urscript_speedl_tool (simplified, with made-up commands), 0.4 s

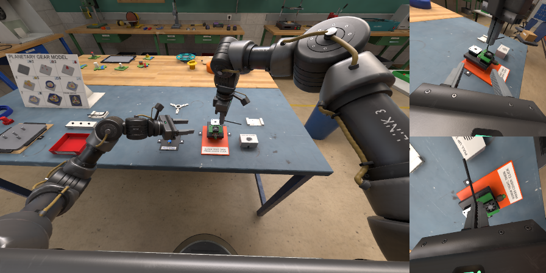R 81 418 484, 0 100 0, -33 0 -94, 3. L -74 421 447, 84 34 41, 44 0 -90, 60. Base. Head 1 48. Camera 521, 0 74 68, 100 0 0

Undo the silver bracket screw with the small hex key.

right: speedl(in_tool([-0.001, 0.007, 0.001, 0.00, 0.00, 1.72]), a=5)
right: rq_move(255)
left: speedl(in_tool([0.000, 0.000, 0.000, 0.00, 0.00, 0.00]), a=5)
left: rq_move(115)
set_base([0.000, 0.000, 0.000])
set_head([0.00, 0.00])
